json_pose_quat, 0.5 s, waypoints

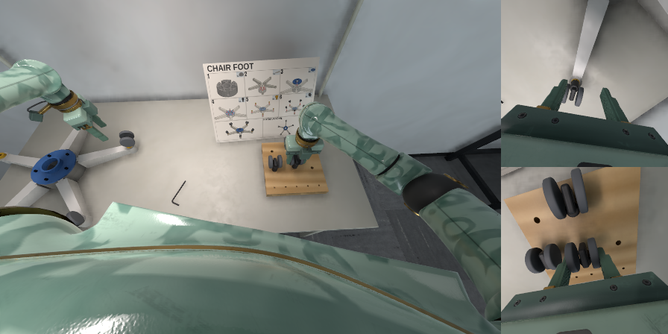R 450 -95 78, -2 -1 -100, 23 -97 0, 46. L 409 631 127, 1 -1 -100, 79 61 1, 62. Base. Camera 115 13 617, 45 9 -89, 19 -98 0
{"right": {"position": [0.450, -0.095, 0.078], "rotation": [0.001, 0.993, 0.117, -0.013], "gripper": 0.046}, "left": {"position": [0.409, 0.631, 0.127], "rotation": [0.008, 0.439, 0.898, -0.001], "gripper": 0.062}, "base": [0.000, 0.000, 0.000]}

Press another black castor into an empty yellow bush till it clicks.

{"right": {"position": [0.411, -0.166, 0.109], "rotation": [0.002, 0.993, 0.117, -0.014], "gripper": 0.036}, "left": {"position": [0.415, 0.497, 0.126], "rotation": [0.002, 0.331, 0.944, -0.006]}, "base": [0.000, 0.000, -0.001]}
